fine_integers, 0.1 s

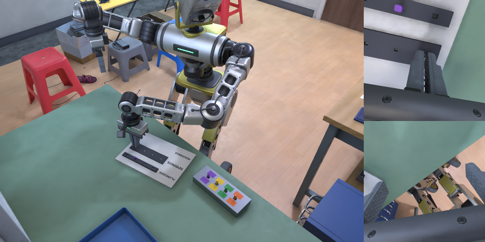R 326 -271 257, 0 0 -100, -68 -74 0, 110. L 464 -30 30, 0 0 -100, -3 -100 0, 4. Base. Camera 1056 518 879, -64 -36 -68, -49 87 -1
32561,-27074,25729,29258,-11404,20,11000,46411,-3050,2961,-31385,489,6,377,0,0,0

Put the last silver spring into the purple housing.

32552,-27078,25736,29258,-11406,23,11000,46459,-2224,5261,-31408,626,-126,617,3,-4,-2
